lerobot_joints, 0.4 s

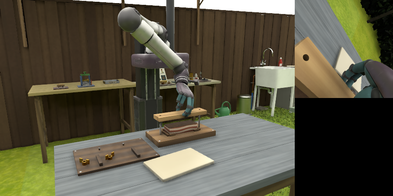R joints 46 83 42 132 20 -81 -75, 404 -48 117, 4 -39 -92, 100 -1 5, 52, tips 15 12 124, 24 79 126, 7 80 125, -10 42 56, -22 41 51. Torso joints 890. Base. Camera 1225 -573 397, -90 39 -21, 40 92 -2
{"j1.pos": 46.1, "j2.pos": 82.8, "j3.pos": 41.7, "j4.pos": 132.2, "j5.pos": 20.4, "j6.pos": -80.7, "j7.pos": -75.3, "grip.pos": 54, "thumb_x.pos": 15.2, "thumb_y.pos": 12.4, "thumb_z.pos": 124.4, "index_x.pos": 23.9, "index_y.pos": 79.2, "index_z.pos": 125.6, "middle_x.pos": 6.7, "middle_y.pos": 79.9, "middle_z.pos": 125.1, "ring_x.pos": -9.9, "ring_y.pos": 42.1, "ring_z.pos": 56.1, "little_x.pos": -21.6, "little_y.pos": 41.4, "little_z.pos": 50.9, "t1.pos": 890.4, "forward.pos": 0.0, "left.pos": 0.0, "turn_left.pos": 0.0}

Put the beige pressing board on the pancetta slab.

{"j1.pos": 45.9, "j2.pos": 84.8, "j3.pos": 40.6, "j4.pos": 130.8, "j5.pos": 18.7, "j6.pos": -81.0, "j7.pos": -75.2, "grip.pos": 39, "thumb_x.pos": 17.1, "thumb_y.pos": 41.7, "thumb_z.pos": 118.2, "index_x.pos": 22.3, "index_y.pos": 63.2, "index_z.pos": 122.5, "middle_x.pos": 5.4, "middle_y.pos": 64.7, "middle_z.pos": 121.1, "ring_x.pos": -10.4, "ring_y.pos": 41.6, "ring_z.pos": 56.8, "little_x.pos": -21.3, "little_y.pos": 41.5, "little_z.pos": 50.8, "t1.pos": 890.5, "forward.pos": 0.0, "left.pos": 0.0, "turn_left.pos": 0.0}
